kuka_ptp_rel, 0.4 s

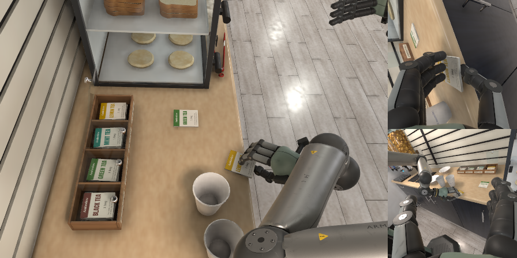R joints 13 56 3 119 -61 35 159, 465 -162 1206, 15 97 -17, 96 -19 -23, 126, tips 0 -75 145, 23 74 147, 0 74 147, -23 74 147. L joints 58 43 -96 127 -65 -86 163, 477 170 921, 76 9 -64, -64 -6 -77, 21, tips 0 19 144, 23 -19 146, 0 -19 146, -23 -19 146. Torso joints 822. Camera 322 617 1630, 38 -47 -80, -72 -69 6

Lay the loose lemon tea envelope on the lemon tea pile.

L: PTP_REL {A1 0.10, A2 -0.04, A3 -0.07, A4 -0.05, A5 -0.02, A6 0.06, A7 0.07}
L: GRIP(11.3)
L: SET_thumb({thumb_x 0.0, thumb_y -2.9, thumb_z 1.5})
L: SET_index({index_x 0.0, index_y 5.0, index_z 0.7})
L: SET_middle({middle_x 0.0, middle_y 5.0, middle_z 0.7})
L: SET_ring({ring_x 0.0, ring_y 5.1, ring_z 0.7})
